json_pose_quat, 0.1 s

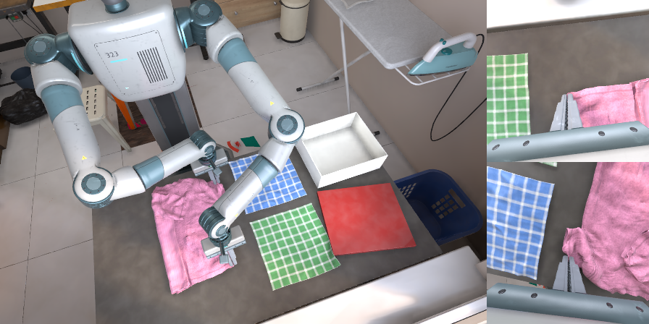R 363 135 29, 0 3 -100, 11 -99 -3, 3. L 687 117 21, 21 5 -98, 10 -99 -3, 2. Base. Camera 948 153 1048, -53 9 -85, 27 96 -7
{"right": {"position": [0.363, 0.135, 0.029], "rotation": [0.015, -0.998, -0.053, 0.001], "gripper": 0.003}, "left": {"position": [0.687, 0.117, 0.021], "rotation": [0.018, -0.993, -0.049, -0.105], "gripper": 0.002}, "base": [0.000, 0.000, 0.000]}

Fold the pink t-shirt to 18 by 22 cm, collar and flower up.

{"right": {"position": [0.365, 0.125, 0.058], "rotation": [0.043, -0.998, -0.053, 0.003], "gripper": 0.002}, "left": {"position": [0.688, 0.112, 0.034], "rotation": [0.046, -0.992, -0.046, -0.104], "gripper": 0.000}}
